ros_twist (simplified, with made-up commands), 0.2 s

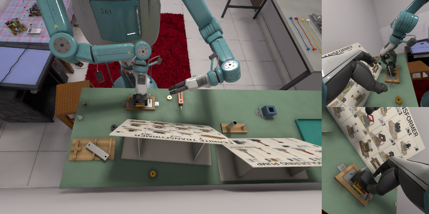R 420 66 890, -1 -20 -98, 100 -4 0, 20, tips 16 22 124, 15 69 126, 7 45 63. L 437 243 970, -26 -50 -83, -47 81 -34, 72, tips 15 -3 125, 23 -90 126, 6 -90 126. Base. Camera 794 88 1558, -42 10 -90, 11 99 6

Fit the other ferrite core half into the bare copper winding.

right_twist: {linear: {x: 0.005, y: -0.008, z: 0.141}, angular: {x: 0.02, y: 0.01, z: -0.02}}
right_gripper: {position: 0.032}
right_thumb: {thumb_x: 0.000, thumb_y: -0.042, thumb_z: 0.000}
right_index: {index_x: 0.003, index_y: 0.046, index_z: 0.000}
right_middle: {middle_x: 0.000, middle_y: -0.008, middle_z: 0.027}
left_twist: {linear: {x: 0.000, y: 0.000, z: 0.000}, angular: {x: 0.00, y: 0.00, z: 0.00}}
left_gripper: {position: 0.072}
left_thumb: {thumb_x: 0.000, thumb_y: 0.000, thumb_z: 0.000}
left_index: {index_x: 0.000, index_y: 0.000, index_z: 0.000}
left_middle: {middle_x: 0.000, middle_y: 0.000, middle_z: 0.000}
cmd_vel: {linear: {x: 0.000, y: 0.000}, angular: {z: 0.00}}
